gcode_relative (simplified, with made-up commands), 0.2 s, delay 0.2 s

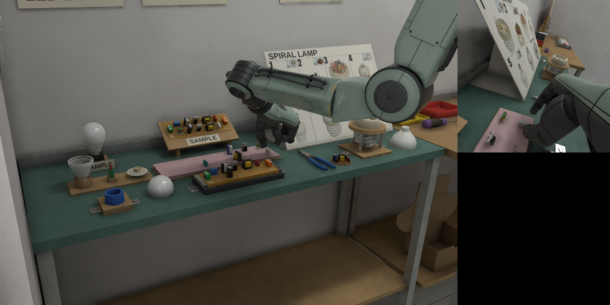R 365 -418 55, 11 -36 -93, -93 -36 3, 12, tips 19 34 149, 21 78 150, 8 52 89, -13 48 80. Base. Camera 482 715 472, 0 -93 -37, -100 0 1

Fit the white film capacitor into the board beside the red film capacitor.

G91 G1 X0.8 Y-5.2 Z-10.8 A0.0 B0.0 C0.0 S4.0
M100 (thumb) 0.0 4.0 0.0
M100 (index) 0.2 -3.2 -0.1
